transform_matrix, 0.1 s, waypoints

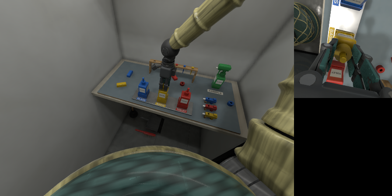R 604 -239 161, 0 0 -100, 80 -60 0, 34. Camera 125 -18 644, 63 -14 -76, -22 -97 0
matrix: 0.597 0.802 -0.004 0.604 0.802 -0.597 0.002 -0.239 -0.001 -0.004 -1.000 0.161; gripper: 0.034

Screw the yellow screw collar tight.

matrix: 0.801 0.599 -0.003 0.605 0.599 -0.801 0.001 -0.238 -0.002 -0.002 -1.000 0.160; gripper: 0.026
